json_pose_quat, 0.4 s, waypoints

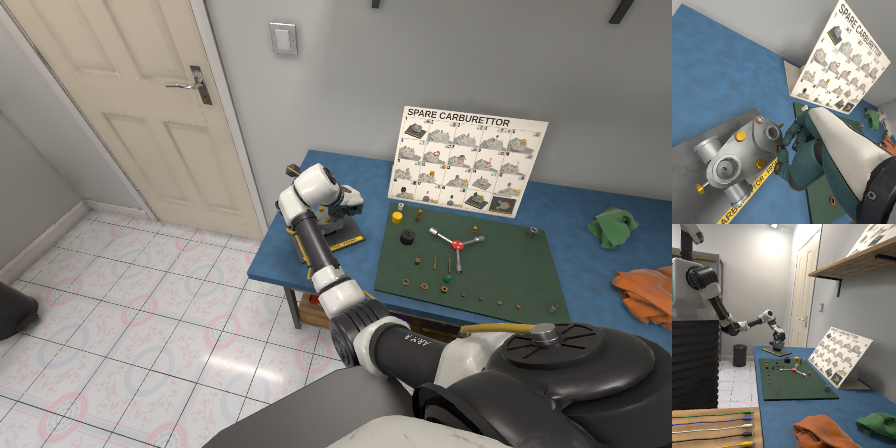R 541 -285 101, 0 1 -100, 39 -92 -1, 0, tips 17 36 106, 18 57 108, 6 43 74, -10 40 65, -21 39 59. Base. Head -26 49. Camera 68 -36 694, 58 -28 -76, -43 -90 0
{"arm": {"position": [0.541, -0.285, 0.101], "rotation": [0.003, -0.980, -0.198, 0.002], "gripper": 0.000, "thumb": [0.017, 0.036, 0.106], "index": [0.018, 0.057, 0.108], "middle": [0.006, 0.043, 0.074], "ring": [-0.010, 0.040, 0.065], "little": [-0.021, 0.039, 0.059]}, "base": [0.000, 0.000, 0.000], "head": [-0.448, 0.851]}

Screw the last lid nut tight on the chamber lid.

{"arm": {"position": [0.540, -0.285, 0.101], "rotation": [0.002, -0.980, -0.197, 0.003], "thumb": [0.018, 0.038, 0.105], "index": [0.019, 0.053, 0.106], "middle": [0.006, 0.043, 0.071], "ring": [-0.010, 0.040, 0.064], "little": [-0.021, 0.039, 0.058]}, "head": [-0.446, 0.851]}
